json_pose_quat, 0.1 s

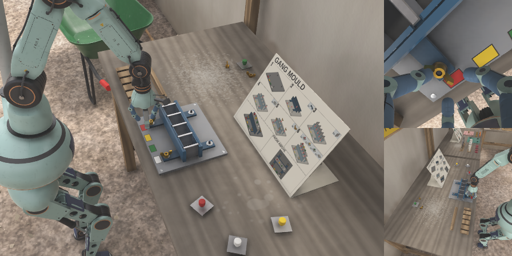R 338 -106 46, -1 0 -100, -95 -31 1, 46, tips 0 -31 147, 27 16 146, -27 16 147. Base. Camera 75 -1177 1076, 28 66 -70, 92 -39 0
{"arm": {"position": [0.338, -0.106, 0.046], "rotation": [0.001, 0.810, -0.587, -0.005], "gripper": 0.046, "thumb": [0.000, -0.031, 0.147], "index": [0.027, 0.016, 0.146], "middle": [-0.027, 0.016, 0.147]}, "base": [0.000, 0.000, 0.000]}

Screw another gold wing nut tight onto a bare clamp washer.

{"arm": {"position": [0.339, -0.112, 0.046], "rotation": [0.000, 0.720, -0.694, -0.002], "gripper": 0.049, "thumb": [0.000, -0.034, 0.147], "index": [0.028, 0.016, 0.146]}}
